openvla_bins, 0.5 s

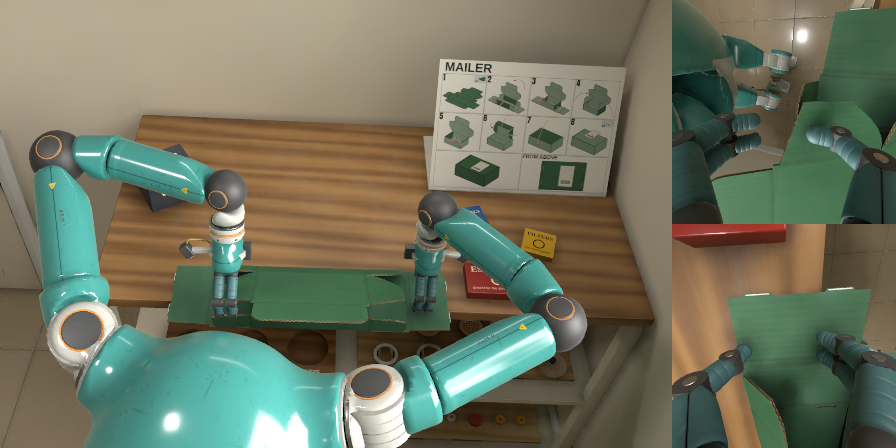R 173 134 1534, -5 68 73, -2 73 -68, 71, tips 0 -44 144, 12 43 145, -12 44 146. L -195 147 1367, -4 86 50, 0 -50 86, 45, tips 0 31 130, 12 -31 131, -12 -31 131. Base. Camera 1234, 4 -67 -74

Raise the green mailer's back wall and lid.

128 128 128 128 128 128 135 128 128 128 128 128 128 128 127 128 128 129 128 128 128 128 90 128 128 128 128 128 128 128 128 128 128 128 128
